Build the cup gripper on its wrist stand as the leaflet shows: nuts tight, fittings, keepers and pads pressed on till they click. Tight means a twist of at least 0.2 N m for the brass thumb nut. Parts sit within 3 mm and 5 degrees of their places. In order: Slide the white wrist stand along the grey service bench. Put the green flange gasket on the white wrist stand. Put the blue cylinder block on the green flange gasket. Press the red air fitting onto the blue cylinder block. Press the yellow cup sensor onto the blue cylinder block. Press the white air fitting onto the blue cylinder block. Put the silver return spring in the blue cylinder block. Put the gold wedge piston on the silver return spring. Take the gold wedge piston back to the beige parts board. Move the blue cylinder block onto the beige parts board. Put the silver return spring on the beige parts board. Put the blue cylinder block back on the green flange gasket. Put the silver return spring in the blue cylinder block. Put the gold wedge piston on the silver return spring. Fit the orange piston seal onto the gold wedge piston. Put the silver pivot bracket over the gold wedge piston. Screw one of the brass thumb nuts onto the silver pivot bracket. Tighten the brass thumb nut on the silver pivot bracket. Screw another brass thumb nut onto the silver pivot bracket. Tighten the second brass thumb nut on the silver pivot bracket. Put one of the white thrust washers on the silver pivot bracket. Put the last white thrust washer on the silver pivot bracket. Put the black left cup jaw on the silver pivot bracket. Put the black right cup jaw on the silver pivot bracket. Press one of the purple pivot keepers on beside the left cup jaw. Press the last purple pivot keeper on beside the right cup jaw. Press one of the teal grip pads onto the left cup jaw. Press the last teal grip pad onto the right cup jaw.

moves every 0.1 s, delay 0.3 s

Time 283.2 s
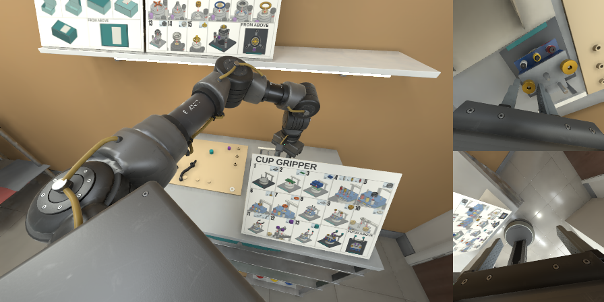C544 R633567269500600500572500430110e623496209 L558632375500600500439500579034e501543364 E544544

L500500500499523500500
L500500500499544500500
L500500500500556500500e502487497
L500500500500559500500
L500500499500560500500
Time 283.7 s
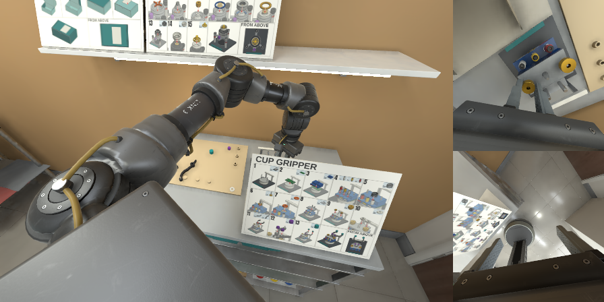C544 R633567269500600500572500430110e623496209 L558632375500600500456500590025e502542364 E544544

L500500499500559500500
L500500499500559500500e502494498
L500500499500559500500e502499499
L500500499500558500500e500500500
L500500499500559500500e500501500
